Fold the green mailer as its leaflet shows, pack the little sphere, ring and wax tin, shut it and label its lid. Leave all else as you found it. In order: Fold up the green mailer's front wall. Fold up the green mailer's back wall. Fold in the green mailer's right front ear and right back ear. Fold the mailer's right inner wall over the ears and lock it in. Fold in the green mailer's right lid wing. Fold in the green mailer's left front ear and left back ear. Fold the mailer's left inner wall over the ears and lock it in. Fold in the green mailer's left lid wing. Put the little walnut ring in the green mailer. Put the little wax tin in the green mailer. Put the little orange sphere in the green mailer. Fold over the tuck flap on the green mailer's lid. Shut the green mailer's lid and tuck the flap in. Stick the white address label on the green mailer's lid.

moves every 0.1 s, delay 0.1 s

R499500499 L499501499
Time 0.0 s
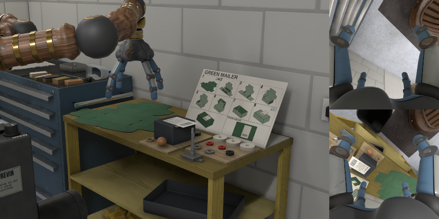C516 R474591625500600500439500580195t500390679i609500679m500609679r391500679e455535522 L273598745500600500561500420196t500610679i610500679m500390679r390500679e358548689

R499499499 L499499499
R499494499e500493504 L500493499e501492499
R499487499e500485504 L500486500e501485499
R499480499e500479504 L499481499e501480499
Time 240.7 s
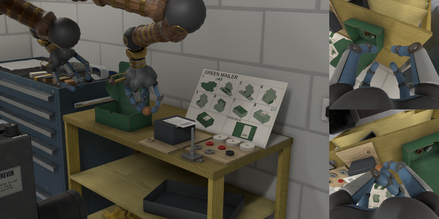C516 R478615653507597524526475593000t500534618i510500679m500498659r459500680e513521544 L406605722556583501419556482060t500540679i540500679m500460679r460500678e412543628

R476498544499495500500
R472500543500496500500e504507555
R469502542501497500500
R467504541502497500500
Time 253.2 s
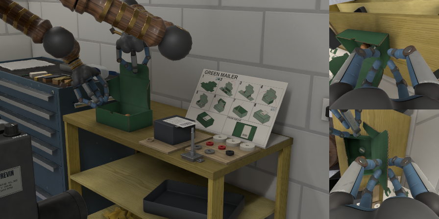C516 R468586713504589545599492507024t500479679i523500679m500522679r476500679e506547589 L427627720552585489415552501035t500527679i525496678m500473679r473500679e407551627

Rt500506500i494500500m500494500r506500500
Rt500506499i494500499m500493499r506500499 Li511517504
Rt500506499i493500499m500493499r506500499 Li511518505
Rt500504500i498500499m500493499r501500499
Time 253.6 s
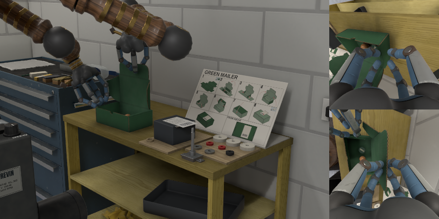C516 R468586713504589545599492507009t500486679i518500680m500515680r482500680e506547589 L428627720552585489415552501035t500527679i525497678m500473679r473500679e407551627

Rt500503498i493500496m500495497r505500497 Li512519505
Rt500508494i485499491m499487491r513500492
Rt500513491i478499486m499480486r520501488 Li513519504
R499500500502501498500t500515491i478499486m499479486r520502488 Li513520504
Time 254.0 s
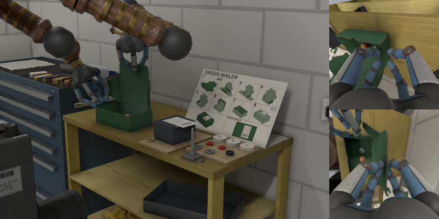C516 R468587713504589545599492507005t500488679i515501679m501512679r484499678e506547589 L428627720552585489415552501035t500527679i525498678m500473679r473500679e407551627

R499501498509501492500
R499502496516501485500i480498488r517504490e494515477 Li514520504
R498504495519502482500e491519473
R498505496519501481500i479497487r517506490e487522473 Li514521504
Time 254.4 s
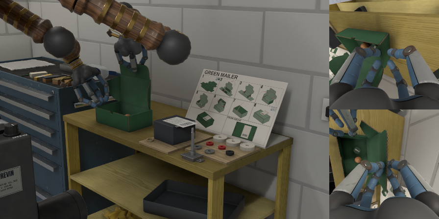C516 R468587713514582555598480504003t500489678i514501678m501512678r487497677e505551584 L428627720552585489415552501035t500527679i526498678m500473679r473500679e407551627

R496509495518501482500e483526472
R495514495518500483500e481528470 Li513521504
R495518495517500483500i478495487m498478486r516508491e479527471
R497521497516500484500e478525474
